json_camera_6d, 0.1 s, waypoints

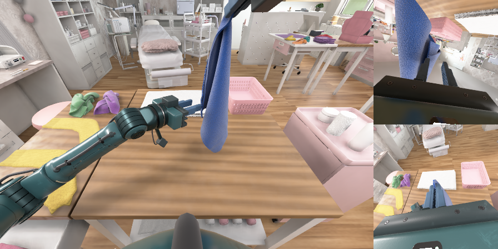R 92 -234 302, -22 -16 96, 97 -17 20, 3. L 20 -63 487, 74 -29 61, -67 -47 58, 30. Base. Head 0 40. Camera 1279, 0 -77 -64
{"right": {"position": [0.092, -0.234, 0.302], "rotation": [-0.130, -0.972, -0.194, 0.966, -0.168, 0.196], "gripper": 0.003}, "left": {"position": [0.020, -0.063, 0.487], "rotation": [-0.117, 0.834, 0.539, -0.666, -0.468, 0.580], "gripper": 0.030}, "base": [0.000, 0.000, 0.000], "head": [0.002, 0.700]}

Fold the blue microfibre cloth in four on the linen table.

{"right": {"position": [0.093, -0.234, 0.301], "rotation": [-0.132, -0.972, -0.196, 0.965, -0.171, 0.198], "gripper": 0.000}, "left": {"position": [0.020, -0.063, 0.487], "rotation": [-0.115, 0.832, 0.543, -0.663, -0.471, 0.582], "gripper": 0.030}, "base": [0.000, 0.000, 0.000], "head": [-0.006, 0.698]}
